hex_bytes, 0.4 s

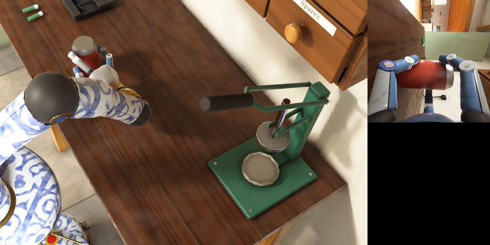R -246 936 844, -67 7 74, 33 -86 38, 69, tips 0 -32 147, 28 16 147, -55 32 149. Camera 1003, 4 82 57, 100 -5 0

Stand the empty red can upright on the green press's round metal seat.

83B8737D87F37E8803884800800800800800800800800800
